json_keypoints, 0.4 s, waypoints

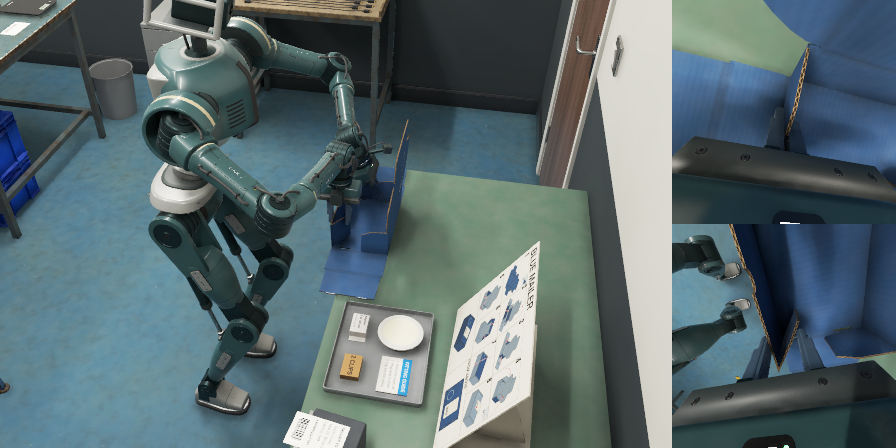R 397 -73 877, -1 0 -100, 100 1 -1, 35. L 478 116 823, 46 0 -89, 2 -100 1, 3. Base. Camera 710 -1486 2080, -17 74 -65, 98 22 -1
{"right": {"points": [397.8, -72.7, 997.1, 369.4, -73.0, 877.3, 424.8, -72.6, 877.0]}, "left": {"points": [422.8, 115.9, 929.9, 478.2, 104.6, 823.4, 477.8, 127.2, 823.2]}, "base": [0.0, 0.0, 0.000]}

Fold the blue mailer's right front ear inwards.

{"right": {"points": [400.7, -121.4, 1035.0, 375.1, -103.2, 916.6, 422.8, -116.0, 914.6]}, "left": {"points": [419.9, 116.3, 919.2, 476.3, 106.7, 813.2, 475.9, 126.7, 813.0]}}
